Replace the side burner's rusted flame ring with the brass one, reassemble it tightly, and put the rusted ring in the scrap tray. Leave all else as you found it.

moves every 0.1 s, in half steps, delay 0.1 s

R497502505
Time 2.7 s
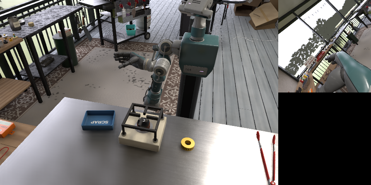C537 R470624482404502473472494596096t515488623i521606624m504606625r487607622l472604602e510706496

B495498500
B484492500
B471485500
B464482500
B468484500
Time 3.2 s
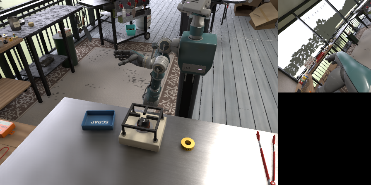C537 R468624495404502473473494596096t515488623i521606624m504606625r487607622l472604602e508706508

B481491500
hold
hold
hold
hold
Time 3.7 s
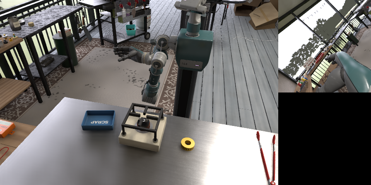C537 R468624498404502472472494596096t515488623i521606624m504606625r487607622l472604602e508706513

hold
hold
hold
hold
R498502503
Rr500498500
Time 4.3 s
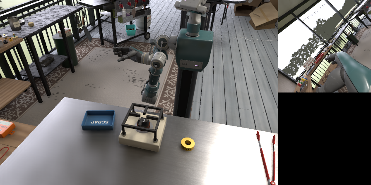C537 R468624499404502473472494596096t515488623i521606624m504606625r487607622l472604602e507706513

Ri501500500m501500500r500475500l501490505
R494504501i502500500m502500500r501445484l504460505
Ri502500500r502442458l507438483
Rr502464448l506450456
Rr501489463l503478457
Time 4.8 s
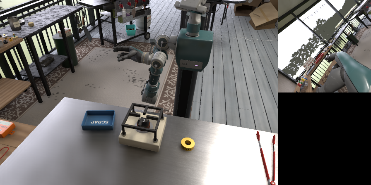C537 R468624500404502472472494596096t515488623i523605624m506606625r488551603l476561606e507706513

Rr501499485l500499478
Rr501500496l501500494
R496500499499500502500t500503501i500494501m500497500l500500496
R499484492499498509500t500509501i500488501m500491500r500500499
R501464484497496518500t500512501i501487501m500488500
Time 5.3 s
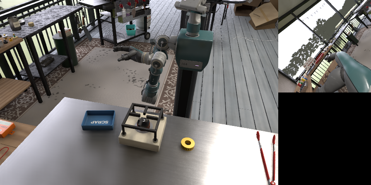C537 R468623499404501472472494596096t515489624i523601625m506604625r490540567l479539561e506705512

R505440475493492527500t500512500i501495500m500488500
R510420465492488536500t500504500i500496500m500495500e471460458
R520410458492486546500t500501500i500499500e446452465
R526408455493484551500t500507501i500495500m500497500r500500499l501500498e443450473
R533410452495482553500t500502500i500499500m501498500r499500500l501500499e456454472
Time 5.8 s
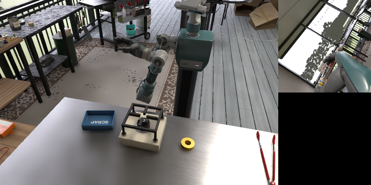C537 R472604491410473466467491594076t515501624i524591626m506592625r490540566l478539560e497698508

R541414451497478554500t500505500i500498500m500497500r500500499e466454472
R550422449498476552500t500498500i500501500m501500500r500500501e471454472
R555428448499476550500t500498500i500501500
R561434447501476552500m500501500
R564442447503474551500
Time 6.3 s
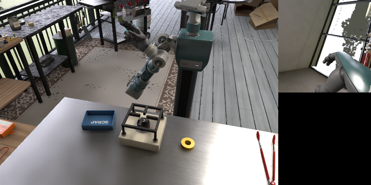C537 R488577475446431451456473586071t515504625i524590626m507590625r490540566l479539559e481685507

R567452446507470549500
R570462444510470548500e480452476
R572472443511470547500e480450476
R570482444515468545500e484452477
R570492441518468544500e489456478
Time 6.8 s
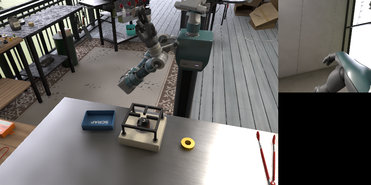C537 R508565460491421439453449572072t515503625i524590626m506591625r490540566l479539559e472676507

R569500443521468544500e492456477
R566512441525470542500e493458478
R560522442527470538500e495458479
R553532442531470536500
R546540442535472534500
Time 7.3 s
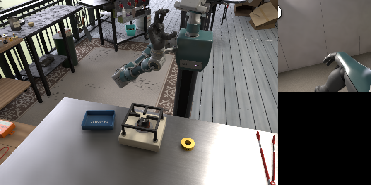C537 R531567442543444429463417542072t515503625i524590626m506591625r490540566l479539559e463664509

R536550442539476532500
R527560443542478531500
R515566447545480529500
R507570449548482526500
R497576452548484521500
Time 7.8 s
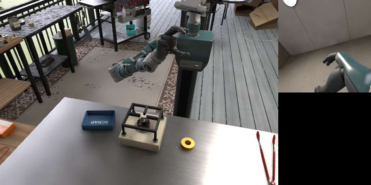C537 R541584426568490428485401500072t515503625i524590626m506591625r490540566l479539559e459657512

R486580456551488518500
R473582462552492517500
R461582465553496515500
R453582470555500512500
R444580476555504512500
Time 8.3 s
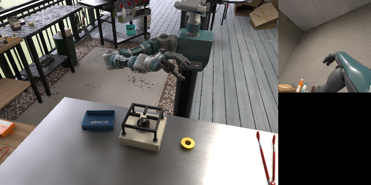C537 R538607415572535440503412452072t515503625i524590626m506591625r490540566l479539559e451635521

R437578483555508509500
R430578488554510506500
R421576494555514504500e523392506
R418574499554518503500e524408500
R415568507552520502500e524418500
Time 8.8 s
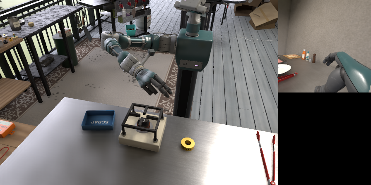C537 R519629412565565460501447415072t515503625i524590626m506591625r490540566l479539559e450614530

R419564512548524502500e524430497
R435548513537532499500e528426498
R456532511524536497500e538412495
R477516506511532498500e547404489
R486508502504524498500e554402482
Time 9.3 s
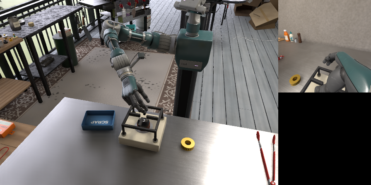C537 R502642415556576467474478406072t515503625i524590626m506591625r490540566l479539559e454600535

R489504505504522498500e553414481
R489502505504520498500e540438484
R492504504502520497500e530462482
R491510506506532495500e503504482
R486510510506548495500e482542480
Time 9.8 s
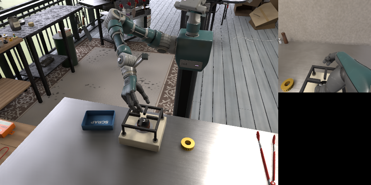C537 R501644416550576459455482412072t515503625i524590626m506591625r490540566l479539559e457593535

R479506510505556493500e483548469
R482506509503558492500e502522455
R486510510505556493500e524490441
R489512509506554495500e538468434
R492508509503538495500
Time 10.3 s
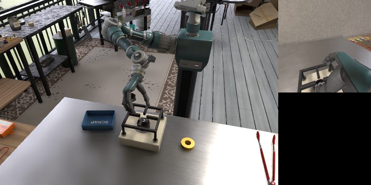C537 R496645417531576442420488441072t515503625i524590626m506591625r490540566l479539559e454601532

hold
hold
hold
hold
hold
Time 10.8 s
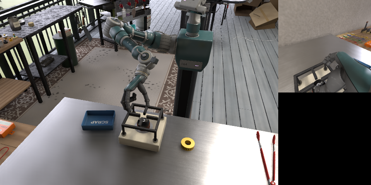C537 R495646417522576439411491455072t515503625i524590626m506591625r490540566l479539559e456600528

R496502502
hold
hold
R496502502
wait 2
R494506505502524497500e525490449
R489510509506548495500e540484425
R490512508507556493500e553472417
R490510508505556493500e563468417
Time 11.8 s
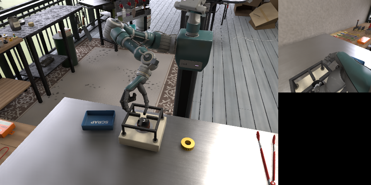C537 R493647418513577438404493471072t515503625i524590626m506591625r490540566l479539559e458600523

R487510508506556495500e566474419
R485510507507554493500e565478424
R489508505505546493500
R492506504502534497500
R495504504503518500500
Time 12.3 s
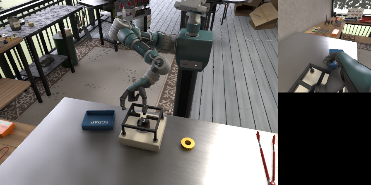C537 R490650419488580441402500520072t515503625i524590626m506591625r490540566l479539559e468596509

hold
hold
hold
hold
R498506496
R499512492500498500500
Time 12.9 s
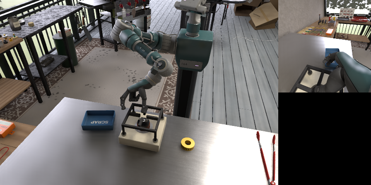C537 R489650419483581444404500528072t515503625i524590626m506591625r490540566l479539559e470596506

R500520493
R498524499
R497524500
R496520502
R498512503
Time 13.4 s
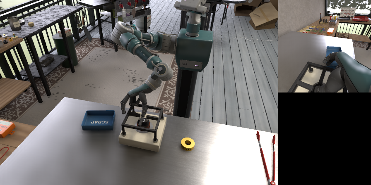C537 R490655418484581444404499527072t515503625i524590626m506591625r490540566l479539559e470599505

hold
hold
Rt499501500i500498500m500497500
Rt499507500i500493500m500492500
Rt499511500i500489500m500488500
Rt500510500i500489500m500488500
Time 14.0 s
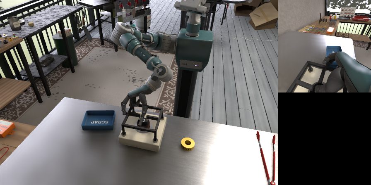C537 R490656418484581444404500527059t515509625i524583626m506583625r490540566l479539559e470599504

Rt500504500i500497500m500495500
Rt500512499i499495499m500495498r500500499l500500499
R499502502t501528495i499488498m500488496r500500497l500500498
Rt502539491i498482497m499482495l501500497
Rr500500497
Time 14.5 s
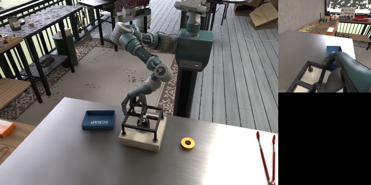C537 R490656418484581444404499527055t515511625i524581625m506582625r490540564l479539557e470599504

Rt503539489i498478496m499478494r500500497l501501497
Rr500500497
Rr500500497l500500498
Rt503539490r500500497l500500498
R498500503
R498490503
R494474501r500501498l500501499
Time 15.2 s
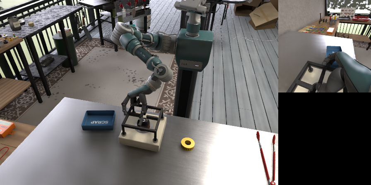C537 R490656418483581444404499527054t515511624i524581625m506581625r490540559l479540553e470599504

R481444496e526468494
R462422488
R440416481t507540490i498481497r499501499l500501499
R422430472498500496500
R405454465t510541490r500501499l500501499e510494492
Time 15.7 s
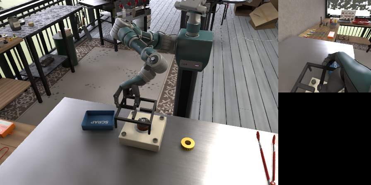C537 R480640414483581444404499527054t511511624i524579625m506581625r490541557l478541551e470595508

R400476462498498496500e513502482
R399496459t510541490r500502499e513512475
R398514461e513520468
R403528461497500498500e515526461
R406540464e515532457
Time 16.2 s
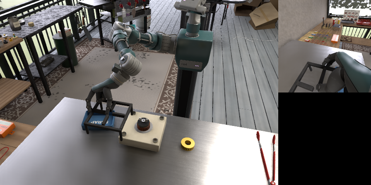C537 R450639401485581444404501527054t514510625i523580625m506580625r490543556l478542551e467601506

R412552466498500496500e518538454
R418564467e521542452
R430576471e523546453
R441580476497498498500e521550456
R459572481e522540462
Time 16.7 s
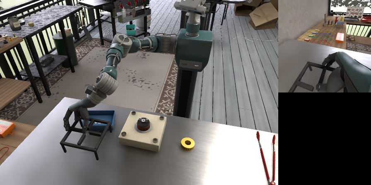C537 R429658392486581444403502526054t514510625i523580625m506580625r490543556l478542551e469616497

R475560490
R489544495
R496528499
R500512503
hold
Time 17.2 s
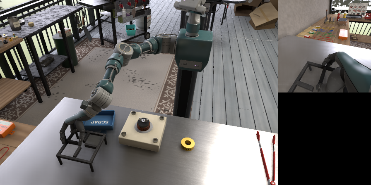C537 R426668390487581443403502525054t514510625i523580625m506580625r490543556l478542551e470622495

hold
R499500502
hold
R497504500t506532494i499485498m500485497
R497502500t502511499i499495499m500495499
Rt500499500i500501500m500501500
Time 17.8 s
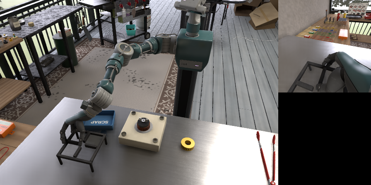C537 R426668390487581443403502525055t514510625i524580625m506580625r490543556l478542551e470622495

Rt500499500i500501500m500501500
Rt500499500i500502500m500502500
Rt500499500i500502500m500502500
Rt501495499i500505500m500505500r500499501l500499501
Rt501492499i500510500m500510500r500499502
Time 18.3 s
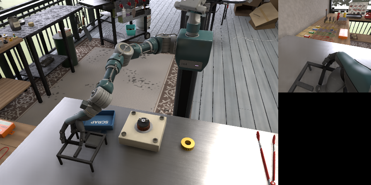C537 R426668390487581443403503526061t514507624i524583625m506583625r490543556l478542551e470622494

R499500502t501495500i500507500m500507500r500498506l501498505
R499482502t500499500i500503500m500503500r500499504l501499504
R500464503500498500500t500505501i500497500m500496500r500499508l501499507
R514454507505482503500t500511500i500491500m500491500
R534452511509464508500t500513500i500488500m500488500r500499504
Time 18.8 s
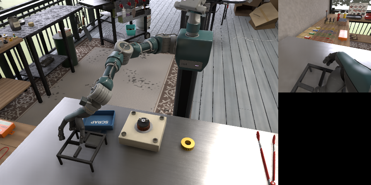C537 R428662391489582443402501520066t515506624i524587625m506587625r490541565l479539559e468619497

R546458518511454512500t500511500i500488500m500488500e478446546
R554468520512450514500t500511500i500488500m500488500e481452545
R558474518512448514500t500510500i500488500m500488500e484462540
R560478519512448514500t500509500i500490500m500489500e488470535
R561482521512448514500t500509500m500495500e491474530
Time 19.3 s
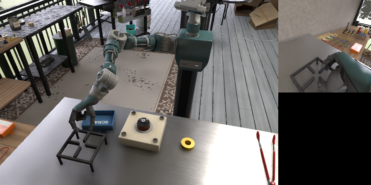C537 R442653395502587450403490479032t515522624i524569626m506569625r490540566l479539560e461611509

R562484519512448514500t500502499m500498499e496476524
R563486517511448512500t501514496i499491498m500492497r500501498l500500498e499478516
R564488520512448514500t500502500i500499500m500499500r499500500l500499500
R564490520512448514500t501507499i500497499m500497499r500500499l500500499
R564492520512448514500t500495502i501504501m500503502r500500501l500500501
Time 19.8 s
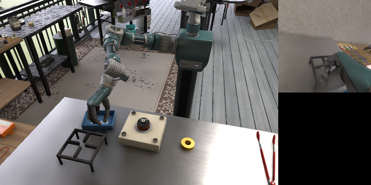C537 R462649401511593466430483431014t515532623i523561625m506562624r490540565l479539559e456607520

R567494520514448512500t500497501
R567496520514448512500e512482489
R567500520512448514500i500501500e516480484
R566502521512448514500
R567506520512446514500
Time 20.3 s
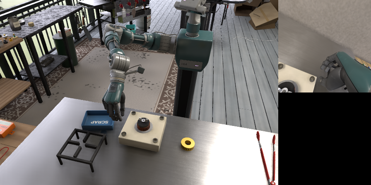C537 R479648407511598482468486406019t515529624i524564625m506564626r490540566l478539560e456606522

R567510520512446514500
R565516518512448514500
R561522518512450514500
R547526516511458512500e526488459
R531524512507470507500
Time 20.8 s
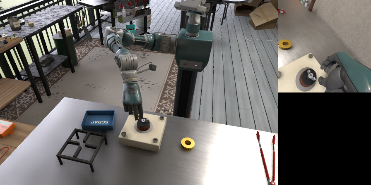C537 R497653412502600498520498402020t515529624i524564625m506564626r490540566l479539560e458608517

R513512506502484504500
R502506504502494501500
R499502502
hold
hold
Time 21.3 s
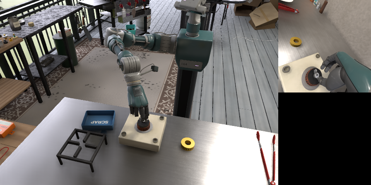C537 R499655413500600500527500404020t515529624i524564625m506564626r490540566l479539560e458609516

hold
R499518504
R501532508499502502500
R500534507
R499526504499496502500
R499516502500476500500
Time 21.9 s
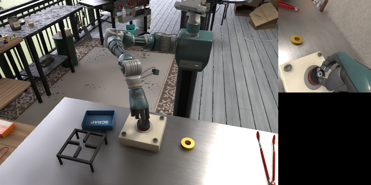C537 R500660414499600500527500404020t515529624i524564625m506564626r490540566l479539560e457611516

R497506500500458500500
R496502499500448500500
R497502500500446500500e519514462
R500502500500446500500
R502500501500446500500
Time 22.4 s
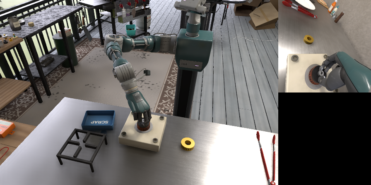C537 R500662414499600500559500419020t516529624i524565625m506564626r490540566l479539560e457617513

R502502501500446500500t497501500
R502502504500446500500t494502500i501498500
R502502504500444500500t492503500i501497500
R502502504500444500500t491503499e549500439
R500502503502444501500t492503499i501497499
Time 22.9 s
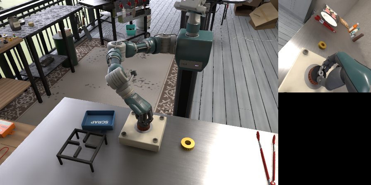C537 R500662413500600500593500462021t517528625i523565626m506564626r490540566l479539560e464623500

R499502502502446501500t495503499i501498499
R500502500500446500500
R500500500499452502500t499500500i500502500m500503500
R499494502499484502500t499493499i501509500m500508500
R497486500500518500500t500489499i500511500m500510499e503480500
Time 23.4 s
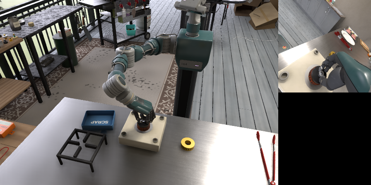C537 R501661413500600500600500507021t513528625i524564625m506566626r490540566l479539560e475624490

R493476503500528500500t500490499i499508500m500507500
R496472502499522502500t502495500
R499476502500516500500
R499482502500510500500t502501501
R496492502500506500500
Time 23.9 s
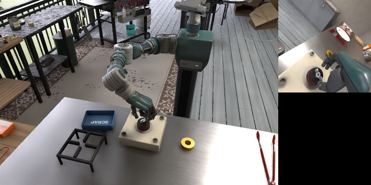C537 R501655413500600500599500488041t514518624i524574625m506574626r490540566l479539560e471621494

R498498503
hold
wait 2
Rt500497500i499505501m500496498
Rt500487501i497515502m499482487
Rt500476500i495525500m499472469
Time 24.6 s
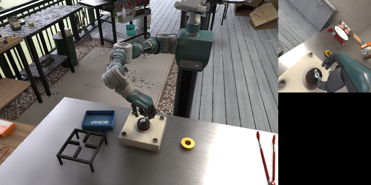C537 R501654413499600500599501487041t515518625i523577626m506571624r490540566l479539560e471620494

Rt501474499i495523498m500478460
Rt501481498i495516497m501489468
hold
Rt500497499i498502499m501498493
Rm500500495
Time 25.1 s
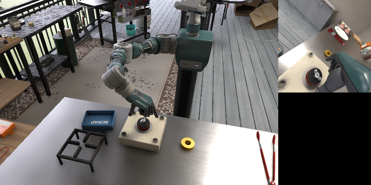C537 R501654413499600500599501487071t516488623i516605624m506544579r490540566l479539560e471620494

R496502502500502500500t499506502i499498501
R493502507500512500500t500511501i500493501
R488504511500524500500t500514501i500488501
R483504515498530499500t500511500i500488500
R481504516498534499500t500510500i500490500e477486530
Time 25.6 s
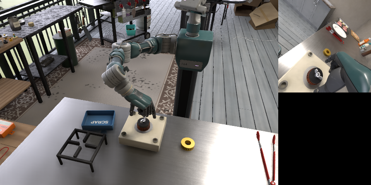C537 R499655414499600500597501475052t515501625i515593626m506544574r490540566l479539560e465621500

R481504516500536500500t500504500i500497500e481480528
R483502515500534500500t501517499i501484499m500500498r500500498l500500498
R483504515498534499500t500502500i500497500m500499500r500499500l501500500
R481504513498536499500t500513499i500488499m500500499r500500499l501500499
R481504513500536500500t499494500i499506500m500500501r500500501l500500501
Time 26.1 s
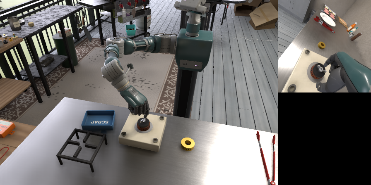C537 R495655418499600500585501448031t516515624i516578625m506544573r490540565l479539559e458619510

R483504515500534500500
R483506515500534500500l500500501
R484506513500532500500t500497500e499476512
R489514509500520500500e503480502
R494520505500508500500
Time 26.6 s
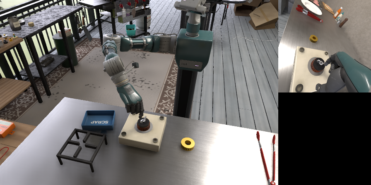C537 R491656421499600500564501423039t515509625i515584625m506544574r490540566l479539560e453618520

R496526502500502500500
R496524502
R498514503
R499506502
hold
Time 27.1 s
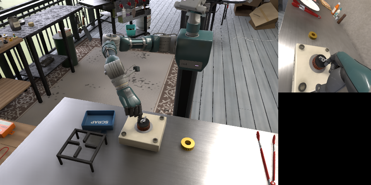C537 R490661421499600500561501421040t515509625i515584625m506544574r490540566l479539560e452619521

hold
R507500490500506500500
R519500479500512500500
R531500480500514500500
R537500489500514500500
